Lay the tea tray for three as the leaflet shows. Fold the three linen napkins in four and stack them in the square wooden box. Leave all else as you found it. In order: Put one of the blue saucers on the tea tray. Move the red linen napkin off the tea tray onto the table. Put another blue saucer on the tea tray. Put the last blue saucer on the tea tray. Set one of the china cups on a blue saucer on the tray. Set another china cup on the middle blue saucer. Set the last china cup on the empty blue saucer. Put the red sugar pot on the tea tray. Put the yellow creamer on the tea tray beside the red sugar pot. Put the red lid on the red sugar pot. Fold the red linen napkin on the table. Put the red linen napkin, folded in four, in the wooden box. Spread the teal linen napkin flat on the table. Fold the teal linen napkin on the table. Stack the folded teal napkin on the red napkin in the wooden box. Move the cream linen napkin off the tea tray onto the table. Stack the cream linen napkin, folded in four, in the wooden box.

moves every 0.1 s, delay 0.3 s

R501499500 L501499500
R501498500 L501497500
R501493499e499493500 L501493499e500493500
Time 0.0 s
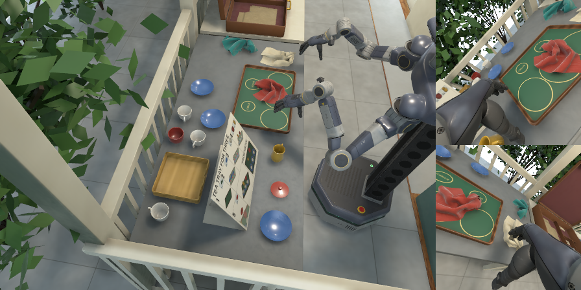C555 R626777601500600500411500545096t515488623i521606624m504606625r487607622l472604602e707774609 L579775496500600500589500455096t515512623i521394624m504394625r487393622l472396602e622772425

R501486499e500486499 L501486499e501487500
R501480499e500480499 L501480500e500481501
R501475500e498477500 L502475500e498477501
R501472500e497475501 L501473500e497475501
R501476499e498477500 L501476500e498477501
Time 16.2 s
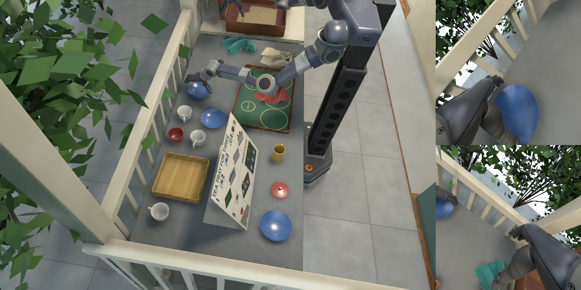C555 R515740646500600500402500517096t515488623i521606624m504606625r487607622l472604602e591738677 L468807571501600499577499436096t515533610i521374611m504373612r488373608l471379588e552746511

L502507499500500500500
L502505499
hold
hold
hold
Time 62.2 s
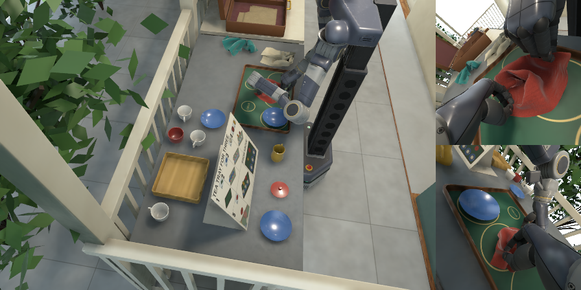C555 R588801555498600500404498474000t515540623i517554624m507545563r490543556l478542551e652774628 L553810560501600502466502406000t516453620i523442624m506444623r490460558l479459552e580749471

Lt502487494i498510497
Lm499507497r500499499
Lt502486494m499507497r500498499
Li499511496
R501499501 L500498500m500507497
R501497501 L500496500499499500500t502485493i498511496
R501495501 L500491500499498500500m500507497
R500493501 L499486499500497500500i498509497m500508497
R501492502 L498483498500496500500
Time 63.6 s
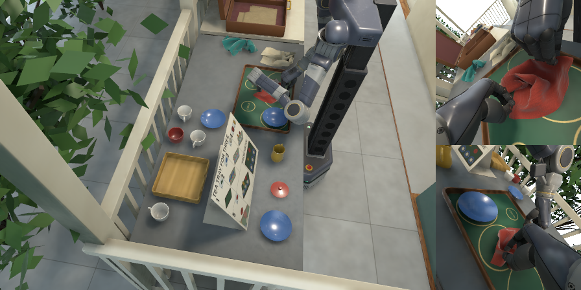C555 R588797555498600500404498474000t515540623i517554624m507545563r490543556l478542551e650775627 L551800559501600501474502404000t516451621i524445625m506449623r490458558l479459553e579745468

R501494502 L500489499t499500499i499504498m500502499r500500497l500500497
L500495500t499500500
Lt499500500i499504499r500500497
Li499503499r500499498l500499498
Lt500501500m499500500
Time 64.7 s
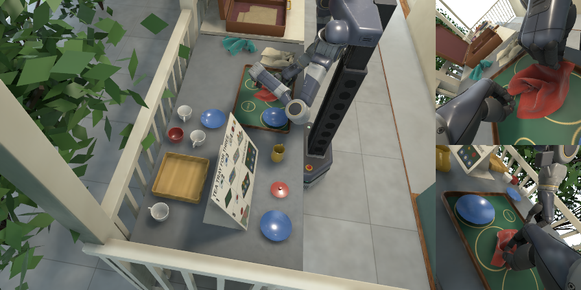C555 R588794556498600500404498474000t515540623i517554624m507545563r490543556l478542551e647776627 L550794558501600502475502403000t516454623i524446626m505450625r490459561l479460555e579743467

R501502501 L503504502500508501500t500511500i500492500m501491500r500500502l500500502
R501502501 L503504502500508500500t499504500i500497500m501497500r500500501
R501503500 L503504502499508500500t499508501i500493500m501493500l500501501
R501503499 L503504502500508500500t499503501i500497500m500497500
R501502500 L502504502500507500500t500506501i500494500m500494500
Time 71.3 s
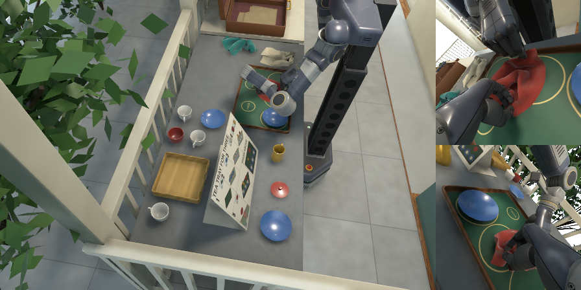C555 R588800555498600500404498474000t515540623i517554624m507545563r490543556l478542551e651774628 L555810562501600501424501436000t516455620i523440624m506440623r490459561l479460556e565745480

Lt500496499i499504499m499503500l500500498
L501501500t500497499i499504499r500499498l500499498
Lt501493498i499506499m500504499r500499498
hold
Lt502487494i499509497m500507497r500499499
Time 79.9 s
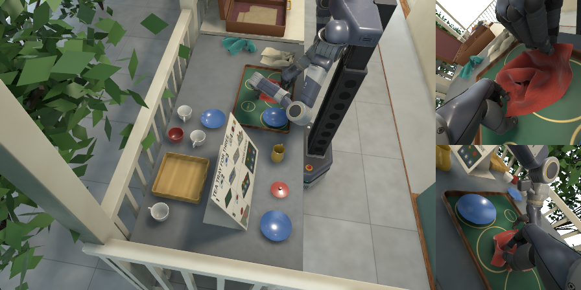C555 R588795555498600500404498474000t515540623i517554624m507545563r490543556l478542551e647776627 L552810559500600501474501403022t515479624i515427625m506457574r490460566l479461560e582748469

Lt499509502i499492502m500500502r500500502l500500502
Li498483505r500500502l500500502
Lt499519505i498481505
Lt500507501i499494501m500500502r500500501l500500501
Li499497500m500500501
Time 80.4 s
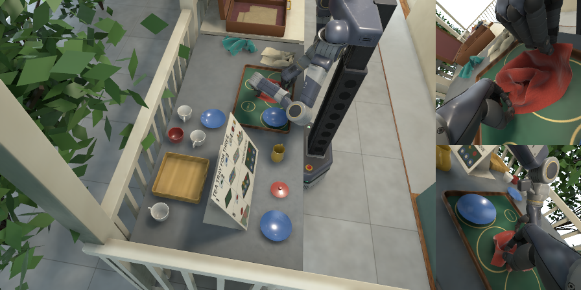C555 R588795555498600500404498474000t515540623i517554624m507545563r490543556l478542551e647776627 L552810559500600501474501403010t515471623i516435624m506457573r490460565l479461559e582749469

Lt500499500
hold
Lt500499500i500499500
Lt500493499i501505499m500500499l500500499
Lt501485497i502513498m500500497r500500497l501500498
Lt502478494i503520495l501500497
L501500501m500500497r500500497
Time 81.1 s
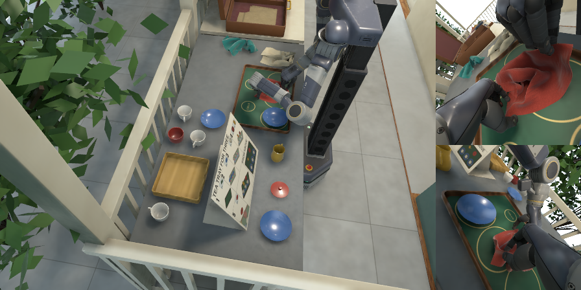C555 R588795555498600500404498474000t515540623i517554624m507545563r490543556l478542551e647776627 L552810558500600501474501403019t515477624i515430625m506457574r490460566l479461560e582748469

Lt499509502i498492502m500500502r500500502l500500502
Lt499511504i498490504m500500503
Lt499506502i499495502m500500502l500500501
Lt499502501i499499501m500500501r500500501l500500501
Lt500493499i500505499l500500499
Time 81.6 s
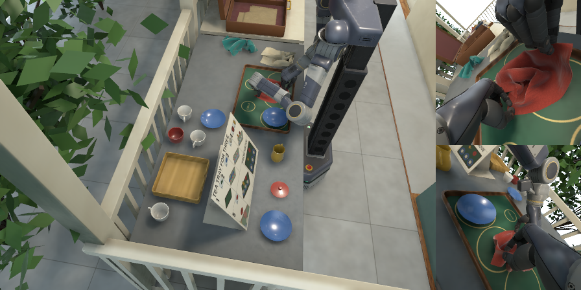C555 R588795555498600500404498474000t515540623i517554624m507545563r490543556l478542551e647776627 L552810559500600501474501403007t516469624i516437625m506457574r490460565l479461559e582749469

Lt501485496i502513496m500500497r500500497l500499498
Lt503476491i504522491l501500497
Lt502482493i503516493m500500497r500500497l501499497
Lt501488496i501510496m500500497r500500497
Lt500491497i500508497m500500497r500500497l500500498
Lt500493498i500506498m500500497r500500497l500500498
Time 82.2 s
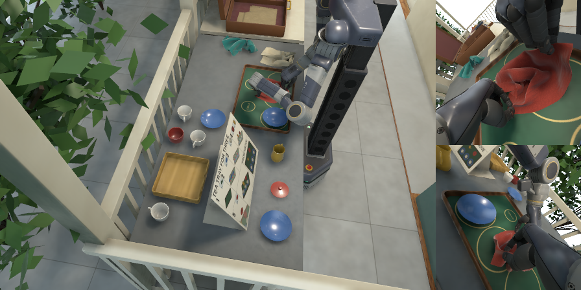C555 R588795555498600500404498474000t515540623i517554624m507545563r490543556l478542551e647776627 L552810559500600501474501403000t516460622i517446622m507457571r490460563l479461557e582749469

Lt500496499i500503499m500500497r500500497l500500498
Lt500499500i500501500m500500497l500499498
Lt500500501i500499501m500500497r500499498
Lt500502501i500498501m500499499r499498500
Lm500499501l500500501
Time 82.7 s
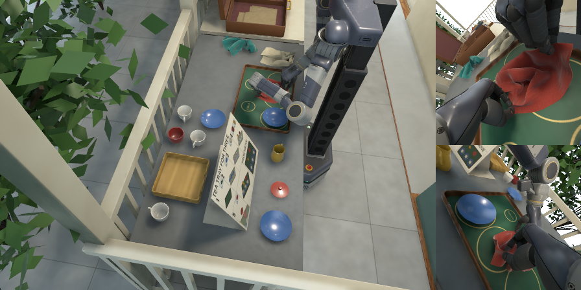C555 R588795555498600500404498474000t515540623i517554624m507545563r490543556l478542551e647776627 L552810559500600501474501403000t516460622i517445623m507456567r491460559l479460553e582749469

Lt500501500m500500503r500499502l500500502
Lt500496499i500504499
Lt501494498i501506498m500500499r500499499l500500499
Lm500500497l500499498
Li501505499r500499497
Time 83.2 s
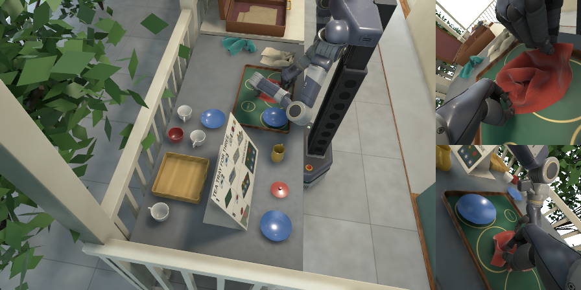C555 R588795555498600500404498474000t515540623i517554624m507545563r490543556l478542551e647776627 L552810559500600501474501403000t516460623i517444624m507456567r490458560l478459554e582749469

Lm500499498l500499498
Lm500499498
Lt500494498i500505498
Lr499500499
hold
hold
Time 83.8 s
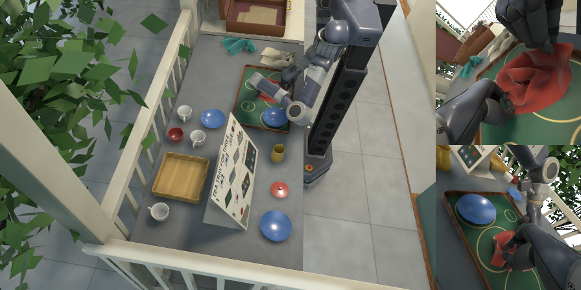C555 R588795555498600500404498474000t515540623i517554624m507545563r490543556l478542551e647776627 L552810559500600501474501403000t516460623i517446624m507455563r490457556l478458551e582749469

hold
R501499500 L501498501
R501498500 L501497501
R501497501 L501494500
R501496501 L501491500
R501494501 L500489500500499500500
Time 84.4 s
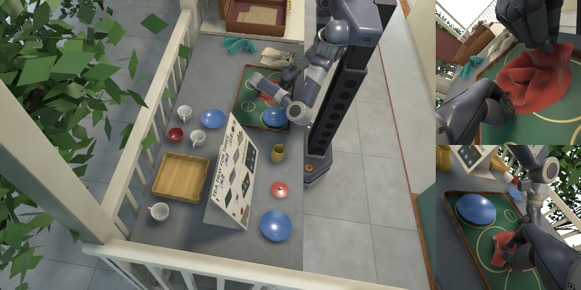C555 R588795555498600500404498474000t515540623i517554624m507545563r490543556l478542551e646776627 L552810559500600501474501403000t515460623i516446624m507455563r490457556l478458551e582748469

R500493502 L500487499
R500491504 L499483498500497500500e498492494
R500489505 L497480497500496500500
R499488506 L496478496500495500500
R499487508 L496476495500494500500
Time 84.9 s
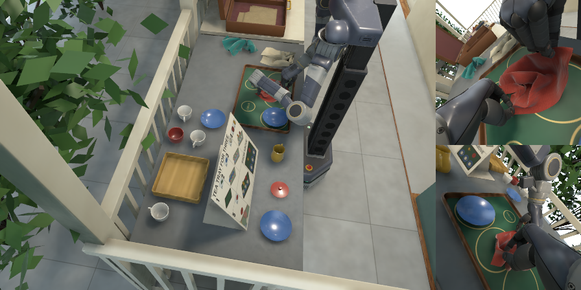C555 R588792555498600500404498474000t515540623i517554624m507545563r490543556l478542551e643776627 L552804558500600501476501403000t515460623i516446624m507455563r489457556l478458551e581746467

R499487508 L496476495500493500500
R499487508 L496475495500493500500
R499487508 L495475495500493500500
R499487508 L495476495500493500500
R498487508 L496477495500494500500e500489493
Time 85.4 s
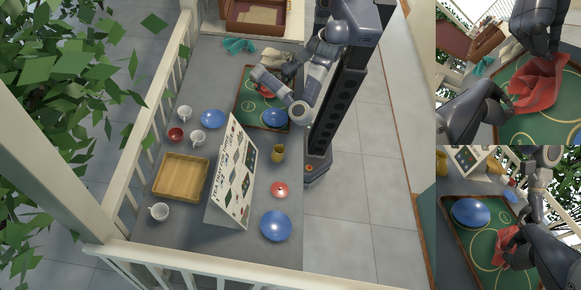C555 R587785559498600500404498474000t515540623i517554624m507545563r490543556l478542551e637777628 L549791555500600501487501401000t515460623i516446624m507455563r489457556l478458551e582742463

R499488507 L497479496500495500500e499489494
R500492505 L498484497500496500500
R500495503 L499490498500497500500
R501497502
hold
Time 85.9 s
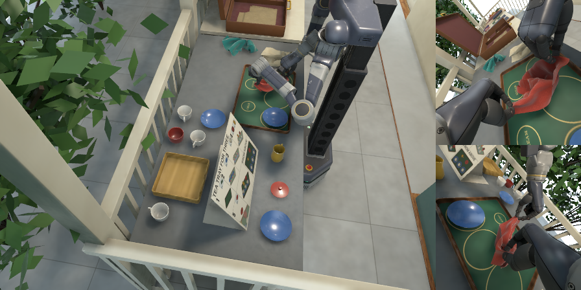C555 R585778563498600500404498474000t515540623i517554624m507545563r490543556l478542551e627777629 L546779552500600501499501400000t515460623i516446624m507455563r489457556l478458551e583737460

L501499501
hold
hold
R500498503 L500498501500499500500
R498495505500500501500 L499495501501497500500
R495491508499499502500 L497491500501495500500
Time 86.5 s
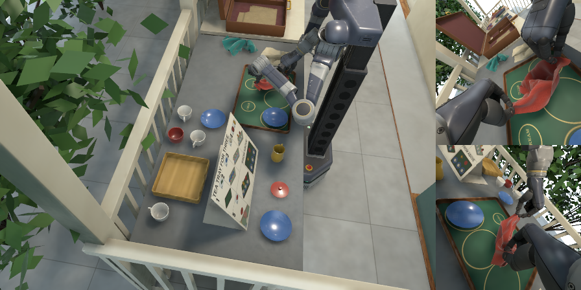C555 R585778563498600500404498474000t515540623i517554624m507545563r490543556l478542551e625777629 L546777552500600501500501400000t515460623i516446624m507455563r489457556l478458551e583736460

R493487511499499502500 L495487500502494500500
R490483515499499502500 L493483501502492501500
R487480518499498503500 L492480501502489501500
R487478520499498504500 L491478501502488501500
R487477520499498504500 L491477501503488501500e498492497
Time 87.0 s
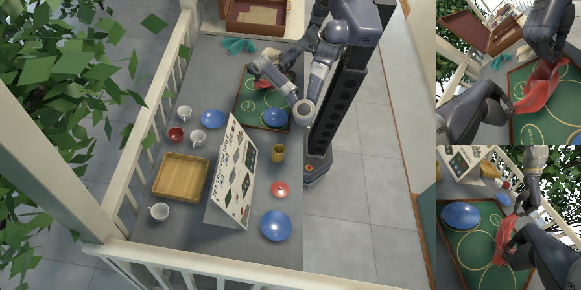C555 R582773567496600499404495472000t515540623i517554624m507545563r490543556l478542551e625777630 L544773552500600504508504400000t515460623i516446624m507455563r489457556l478458551e583736460

R486477520499498503500e478497504 L491477501503488501500e498491497
R486477520499498503500e477496504 L490478500503488501500e497492498
R486477520499498503500e475494506 L490478500503488501500
R485478520499498504500e475493508 L491478502503488501500
R483480520499498504500 L490479503502489501500
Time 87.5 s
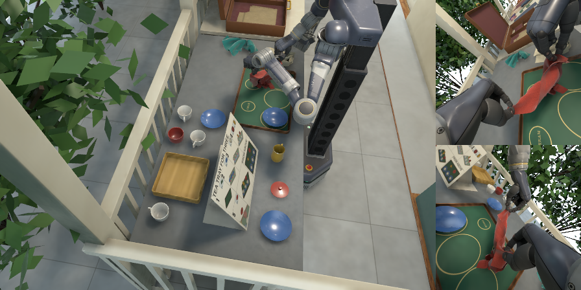C555 R573760579489599496406488469000t515541623i517554624m507545563r490543556l478542551e616776632 L537760552496600509533510406000t515460623i516446624m507455563r489457556l478458551e582732458

R481482521499498503500 L489482504502489502500
R478484522499499503500 L487485506502489502500
R475487522499499503500 L487487508503489502500
R473489522499499503500 L486488510503490503500
R472490522498499503500 L485490510502490503500
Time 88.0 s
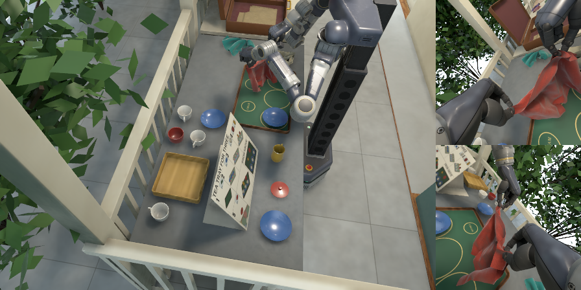C555 R563749590483598494408482466000t515541623i517554624m507545563r490543556l478542551e605772637 L530749554492599512552515416000t515460623i516446624m507455563r489457556l478458551e578728458

R470491522498498503500 L485491511502490503500
R470491523499498503500 L485491511502490503500
R470491523499499503500 L485491511502490503500
R470491522499499503500 L485491511502490503500e483494511
R470491522499499503500 L485491511502490503500e483494511
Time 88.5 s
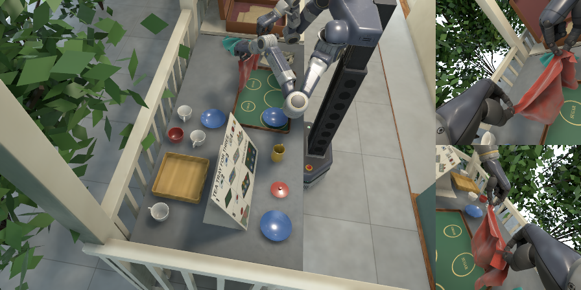C555 R546744602479597491410477463000t515541623i517554624m507545563r490543556l478542551e602769643 L521744560484598515567521429000t515460623i516446624m507455563r489457556l478458551e569726463

R471491522499499504500 L485491511502490503500
R471491522498499504500 L485491511503490503500
R471491522498499503500 L485491511503490503500
R471492521499499503500 L485492511502490503500
R473492520499499503500 L486492510502491503500
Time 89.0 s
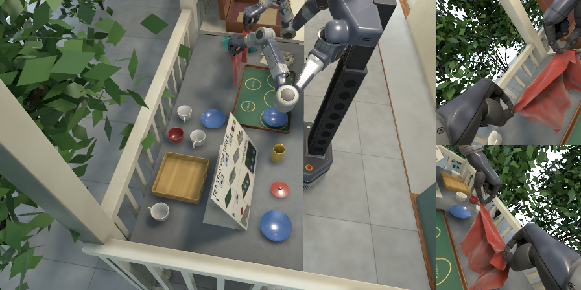C555 R531740613474596489412472462000t515541623i517554624m507545563r490543556l478542551e598765649 L513740565477596515577527442000t515460623i516446624m507455563r489457556l478458551e560724470

R477493517499499503500e492490511 L489493508502492502500
R482494514e493491509 L492494506501493502500
R488495510500500502500 L494495504500495502500
R493497506 L496497502500497501500
R498498503500500501500i507467480
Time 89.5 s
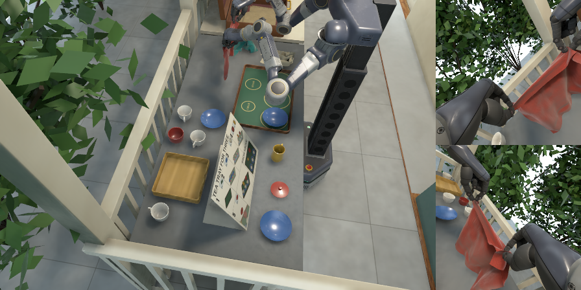C555 R514735625470594486414467460000t514541623i517554624m507545563r490543556l478542551e593759655 L504735571470594515585533458000t515460623i516446624m507455563r489457556l478458551e553723479

R500499502
hold
hold
hold
hold
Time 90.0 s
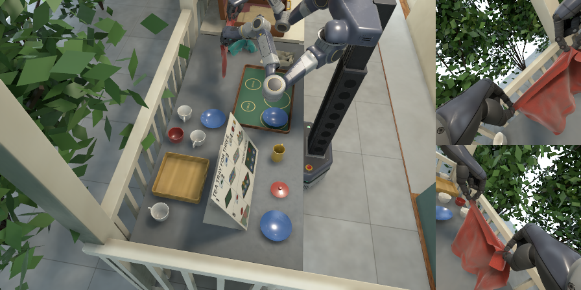C555 R512735626469594485415465460000t514541623i517554624m507545563r490543556l478542551e592759655 L503734572469594514585534461000t516460623i516445624m507455563r489457556l478458551e552722481

hold
hold
hold
hold
hold
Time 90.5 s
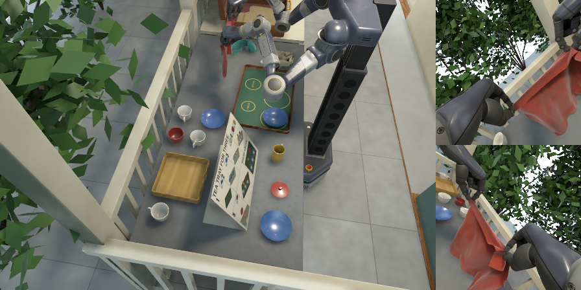C555 R512734626469594485415465460000t514541623i517554624m507545563r490543556l478542551e592759655 L503734572469594514585534460000t516460623i516445624m507455563r489457556l478458551e552722481

hold
hold
hold
hold
hold
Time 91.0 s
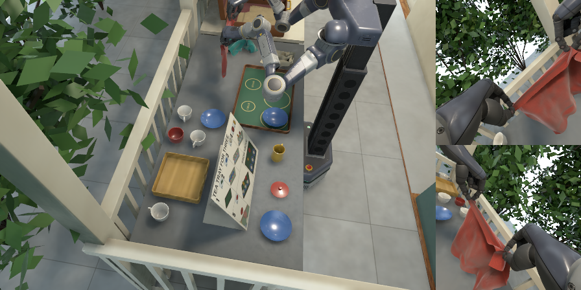C555 R512734626469594485415465460000t514541623i517554624m507545563r490543556l478542551e592759655 L503734572469594514585534460000t516460623i516445624m507455563r489457556l478458551e552722481

R500500501 L499500499
R498500501500501500500 L496500499
R495501501500502500500 L493500499500500501500e500498499
R491501501500502500500 L491501500500499501500e499498500
R488501501500503501500 L487502500500499501500
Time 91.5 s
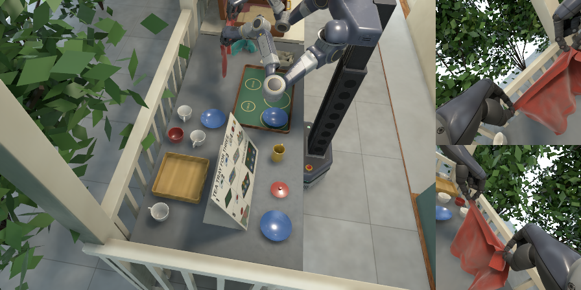C555 R511735626469594485415465460000t514541623i517554624m507545563r490543556l478542551e592758655 L502735572469594514585534461000t516460623i516445624m507455563r489457556l478458551e551722481

R485502502500504501500 L484502500500499501500
R481503502500504501500 L481503501500499501500
R479502502500504502500 L479503502501499502500
R478502502500505502500 L477503502
R477503501500505502500 L476503502500499502500e495498507
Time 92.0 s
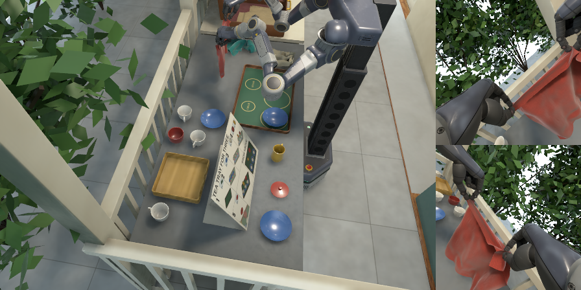C555 R503736627467593486413464465000t514541623i517554624m507545563r490543556l478542551e589757654 L494735574467593514585536462000t516460623i516445624m507455563r489457556l478458551e550722483

R476503501500505502500 L476502502500498502500e494497508
R476502501500505502500 L476502502501498502500e495500509
R476502502499505502500 L476503502e495500510
R476502502499505502500 L476503502501499502500e495500510
R477503502500505502500 L477503502501498502500e494498511
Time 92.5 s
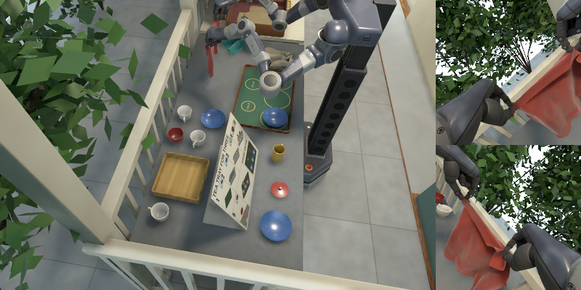C555 R490737628464592489412462472000t514541623i517554624m507545563r490543556l478542551e584754653 L481737575465592514585538465000t516460623i516445624m507455563r489457556l478458551e548722487

R478502501500504502500 L478502502e495499510
R481502501500504502500 L480501502500499502500e495500511
R484501501500504502500 L483501502e496500510
R487500501 L487501501500499502500e497500508
R490501501500502501500 L490501501e497500507
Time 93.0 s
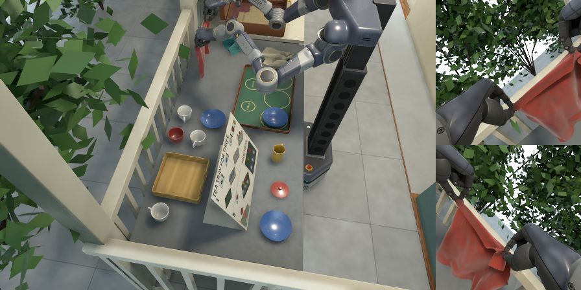C555 R477739630460591491411459480000t514541623i517554624m507545563r490543556l478542551e580751650 L468739577462592514586540468000t516460623i516445624m507455563r489457556l478458551e545721493

R494501500 L494501501e497499506
R496499500500501501500 L496500501
hold
L501499500501499500500
hold
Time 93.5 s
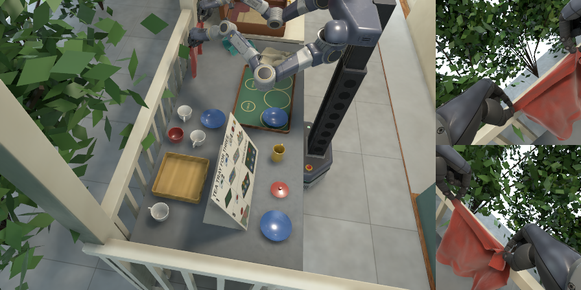C555 R470740630459591492411458483000t514541623i517554624m507545563r490543556l478542551e577749649 L461740578461591514585542468000t515460623i516445624m507455563r489457556l478458551e544721496

hold
hold
hold
hold
hold
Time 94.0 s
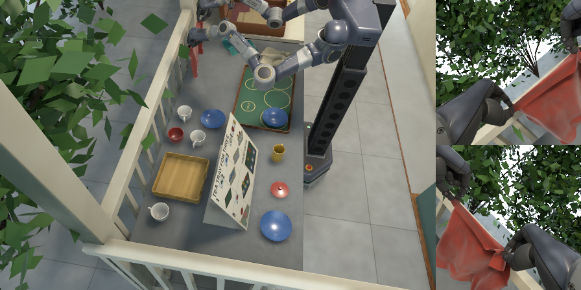C555 R470740630458591493411458484000t514541623i517554624m507545563r490543556l478542551e577749649 L461740578460591514585542470000t515460623i516445624m507455563r489457556l478458551e544721496

R502499499
hold
hold
hold
hold
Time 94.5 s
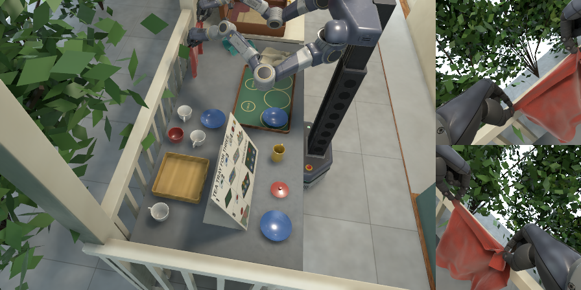C555 R470740630458591493411458484000t514541623i517554624m507545563r490543556l478542551e577749649 L461740578460591514585542470000t515460623i516445624m507455563r489457556l478458551e544721496

hold
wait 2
R499500500 L499499499
R497500499 L497500498
R494500497 L494501497
R491501496 L491501496
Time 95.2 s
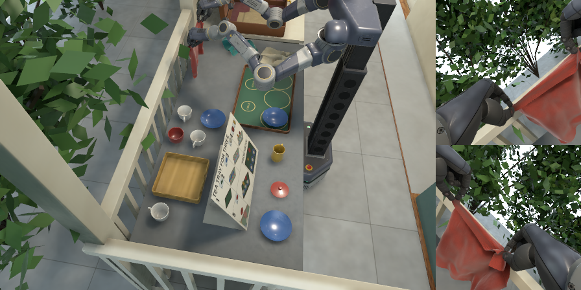C555 R470740630458591493411458484000t514541623i517554624m507545563r490543556l478542551e577749649 L461740578460591514585542470000t515460623i516445624m507455563r489457556l478458551e544721496

R488502494 L488501496
R486502493 L486502495
R485503494 L485503494
R486504494 L486505494
R489507495 L490507496
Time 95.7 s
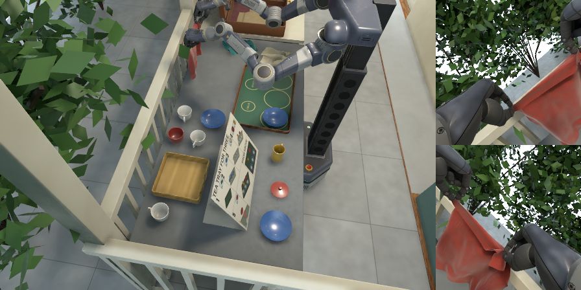C555 R464741628458591493411458484000t514541623i517554624m507545563r490543556l478542551e574745647 L455741576461591514586542469000t515460623i516445624m507455563r489457556l478458551e543720497

R493510495 L493510497
R498513497 L497513497
R501516498 L501516498e502506500
R506518498500500500500 L506519497t501496499i501504499e503507497
R510520498500500499500 L510520497500500499500t501495499i501505499e505511496
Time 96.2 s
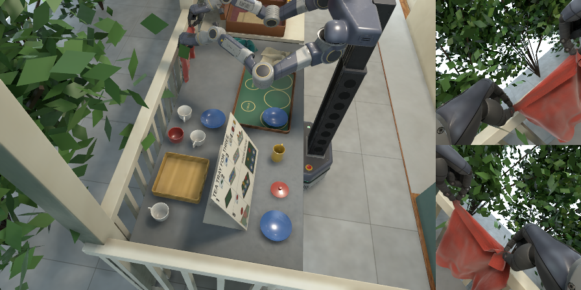C555 R457745625458591493411458484000t514541623i517554624m507545563r490543556l478542551e572744645 L448745574461591514586542469000t515460623i516445624m507455563r489457556l478458551e543722499

R513521497500500498500 L513521497t501494498i501506498
R516521497500500498500 L516522497500500498500
R519521497501500497500 L519522497499500497500t501493498i501507498
R521522497501500497500 L521522498499501497500
R522522497500500497500 L522522497499501497500t501495498i501505498
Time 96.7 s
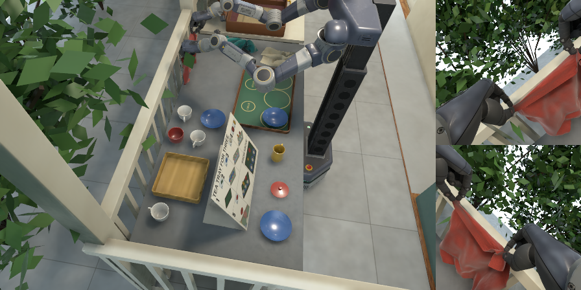C555 R463757624460592493410460484000t514541623i517554624m507545563r490543556l478542551e577751644 L454757573462592514586540469000t515460623i517445624m507455563r489457556l478458551e546729496

R522522497500500497500 L522522497499500497500t501494498i501506498e508511493
R521522497501500497500 L521522497499500497500
R521523497501500496500 L521522497499500496500t501493498
R521522496501500496500 L522523497499500496500
R522522496501500496500 L522522498499500497500
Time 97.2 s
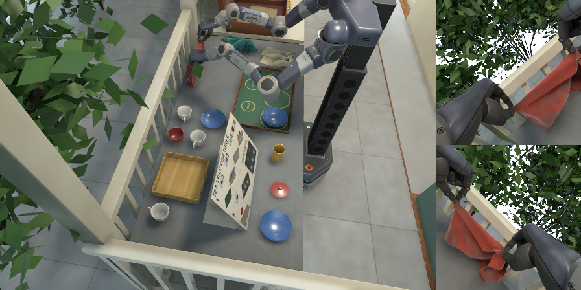C555 R474770622466594494408465483000t514541623i517554624m507545563r490543556l478542551e587761643 L465770571467594512588535468000t515460623i517446625m507455563r489457556l478458551e551736492

R522522497500500496500 L522521497498500496500i501507498
R522521497500500496500 L523521497498500496500e509508496
R522521496501500496500 L522521497499500496500t501492497i501507497
R523521496501500495500 L522521497499500495500t500493498i500506498
R523521496501500495500 L523521496498500495500t500496499i500503499m500500501r500500501l501500501
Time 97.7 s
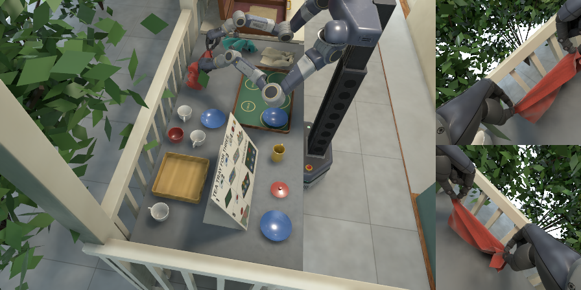C555 R485782620472596495406471483000t514540623i517554624m507545563r490543556l478542551e597767640 L476781569473596509590528467000t515460624i517446625m507455563r489457556l478458551e558743489

R522520496501500496500 L523521497498500496500t500497499i500502499m500501502r500500502l501501502
R523521497501500495500 L523521497498500496500m500501503r500501503e510509496
R523520497501500495500 L523520497499500495500m500501503l501501502e509507496
R522519497501500496500 L521518496499500495500r500501502e510507497
R521517497501500496500 L521517497499500496500m499500502e510507498
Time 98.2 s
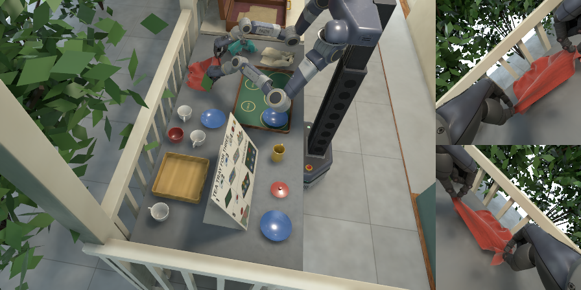C555 R497793618480598496404480483000t514540623i517554624m507545563r490543556l478542551e606772637 L488794567481598507592520467000t515460624i516445625m507456564r490458557l478459552e564749487

R521515496501500495500 L521515497498500496500l500500501
R520513497501500496500 L521514497498500496500
R519512497501500496500 L519511498499500496500
R518510497501500496500 L518510498499500496500
R515508498500500497500 L516508498499500497500
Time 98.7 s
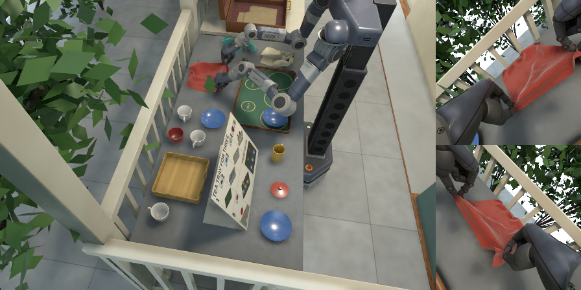C555 R510804616489599498402489483000t514540623i517554624m507545563r490543556l478542551e615775634 L501804565490599504593511466000t515459623i516445625m506456567r490459560l478460554e570753485

R512506498500500497500 L513506498499500498500
R509504499 L509504499i501503499
R506502499 L506503499499500499500t501497499m500500499
R504501500 Li501504499r500500499
Lt500496499i500504499l501500499
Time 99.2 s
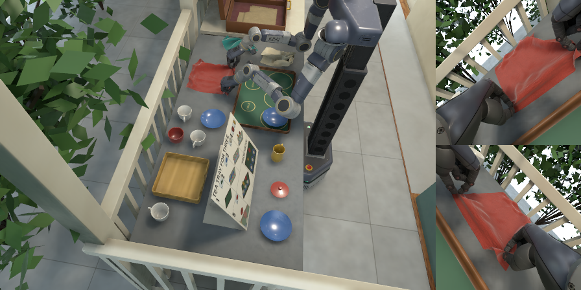C555 R517809614495600499402494483000t514540623i517554624m507545563r490543556l478542551e620776631 L508809563494600502594506466000t515459623i516445625m506456568r490459560l478459554e574756484

hold
hold
Li501504499m500500499r500499499
R501500500 L501500500t501495499
R501501500500500499500 L502501500i501505498m500499499l500499499
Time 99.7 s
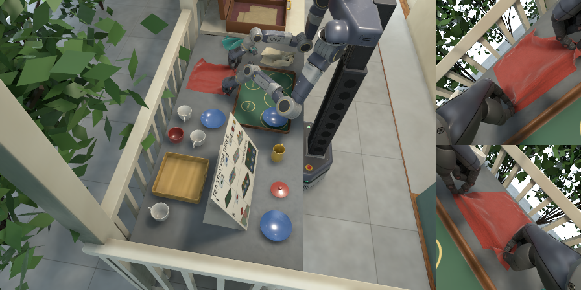C555 R518809614495600499402495483000t514540623i517554624m507545563r490543556l478542551e621776631 L509809563495600501594505466000t515459624i516445625m506456567r490459559l479460553e574756484

R502502500 L503502500500500499500r500500499
R503503500501500499500 L503502500t501495498i501506498m500499499
Rt505530485i505473485 L502501500500500499500
Rt504522491i504480491 Lt500499499i500503499m500500502r500500502l501502502
Rt503520492i503482492 Lt500505500i499496500m500501507r500501504l500501503
Rt502510497i501491497m499501503r500499502l500500502 Lt500506501i499495501m500501505r500503505l501502506
